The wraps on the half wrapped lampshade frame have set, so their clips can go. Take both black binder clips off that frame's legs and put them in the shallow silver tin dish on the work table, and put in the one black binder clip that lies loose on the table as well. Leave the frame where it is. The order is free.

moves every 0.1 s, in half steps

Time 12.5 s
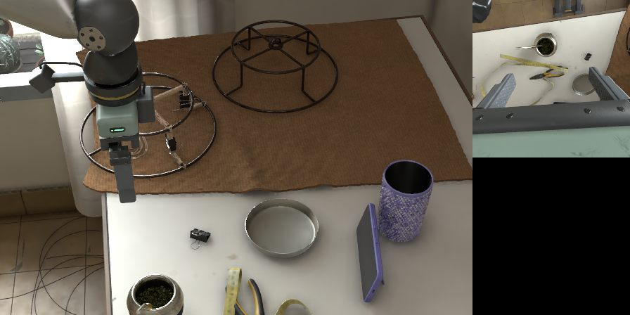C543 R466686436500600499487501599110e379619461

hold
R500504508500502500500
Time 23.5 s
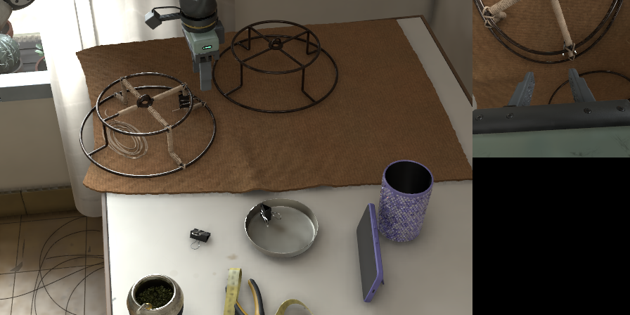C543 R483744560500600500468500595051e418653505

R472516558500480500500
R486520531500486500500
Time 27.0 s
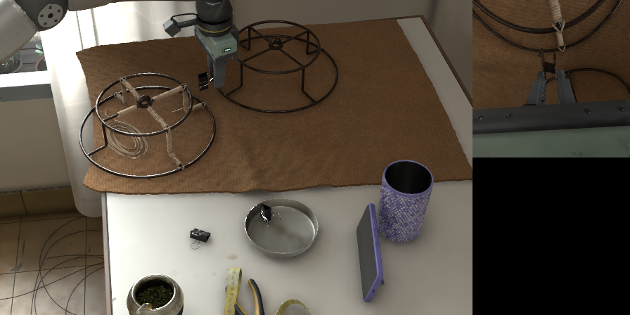C543 R492751565500600500458501591015e424667511

R537470419500494500500
R543490407500494500500e522482442
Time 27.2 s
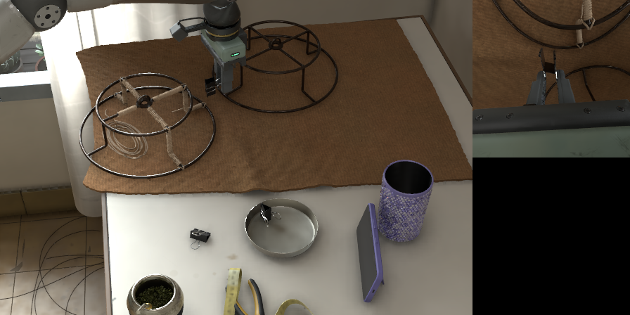C543 R496749555500600499456501590015e425664506

R544498405500494500500
R546500405500494500500
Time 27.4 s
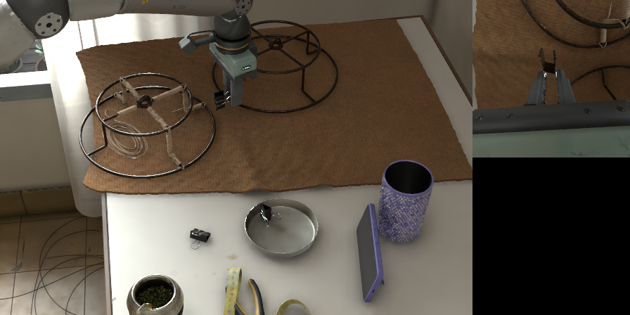C543 R501749545500600500454501589015e428662500

R545500407500494500500
R543500407500494500500
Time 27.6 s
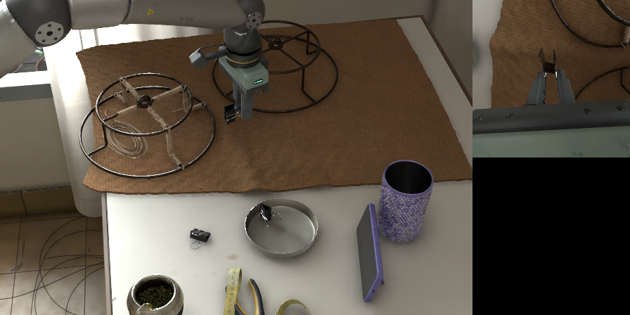C543 R506749534500600500452500587015e430662494

R543500407500494500500
R544498405500494500500
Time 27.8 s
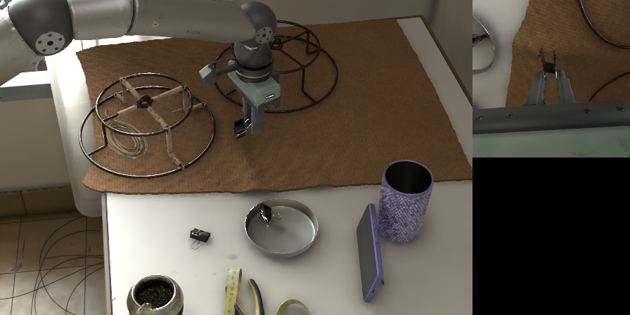C543 R511748524500600500449500586015e432662489

R546500405500494500500
R545500407498492499500
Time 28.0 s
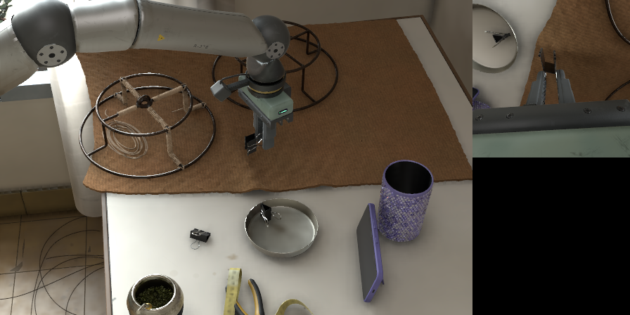C543 R516748513500600500447500585015e434664484

R543502407498492499500
R543504407500494500500
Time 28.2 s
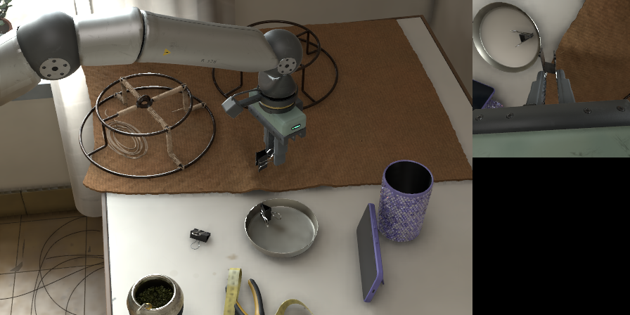C543 R519748506500600499445501584015e436666479

R543510409500494500500
R537530421500494500500
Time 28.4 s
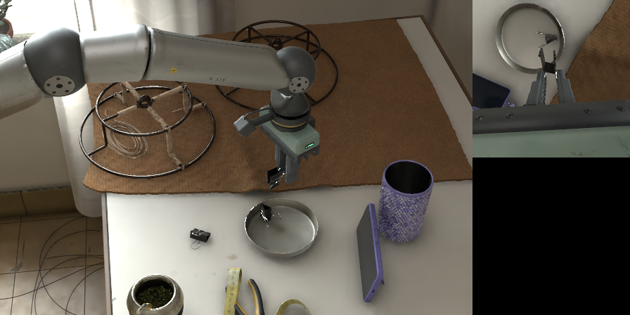C543 R525750493500600500443500582015e439670474

R530546438500496500500
R519546464500496500500
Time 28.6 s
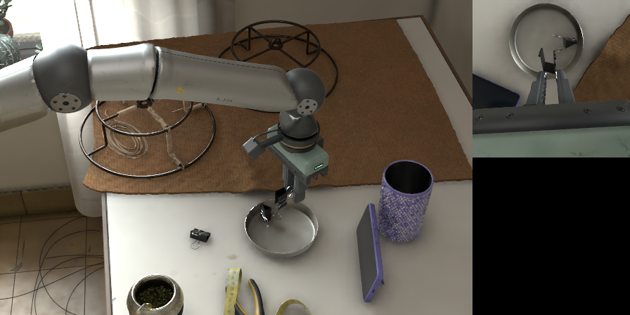C543 R527754488500600500442500581015e441675471

R509534486
R501516496
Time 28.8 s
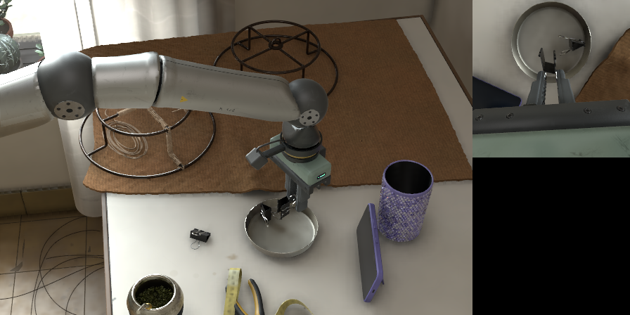C543 R528759486500600500441500581015e442677470

hold
hold
R499500502
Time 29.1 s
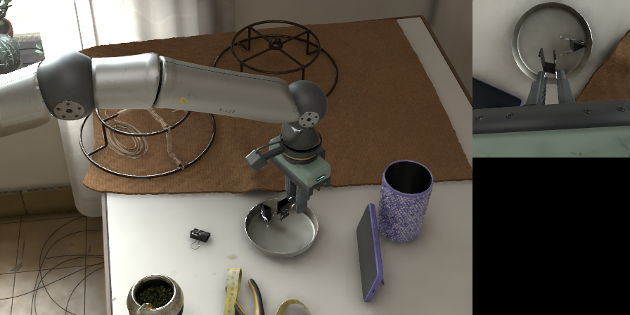C543 R528759486500600500441500581015e442677470

hold
hold
R500512500
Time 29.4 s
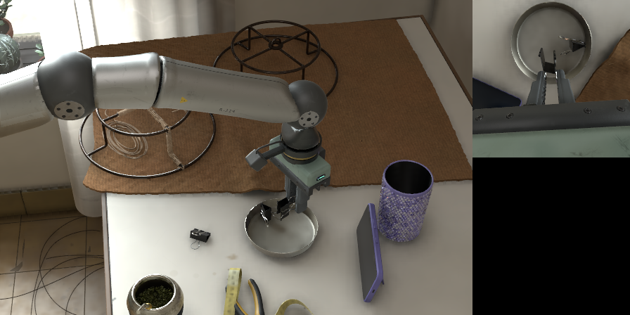C543 R528759486500600500441500581015e442677470

R500524500
R500536500
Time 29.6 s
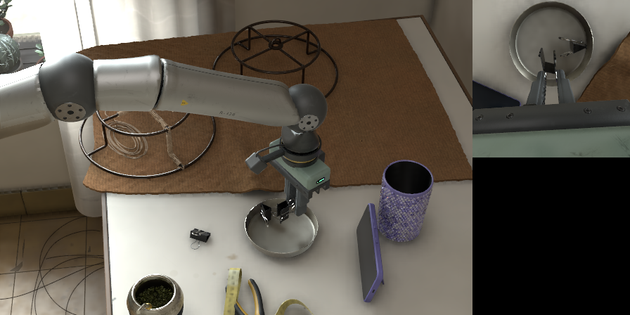C543 R528762486500600500441500581015e443679470

R500540500
R500536500
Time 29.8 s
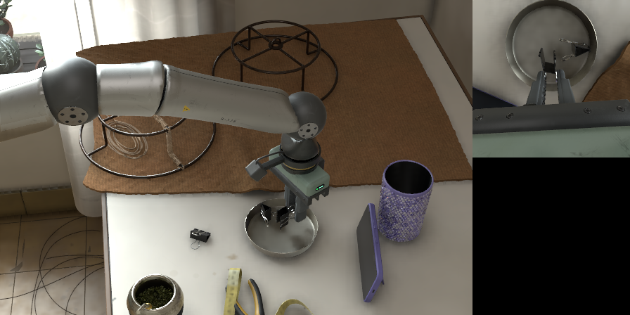C543 R528766486500600500441500581015e444681471

R500528500500500500510
R500514500
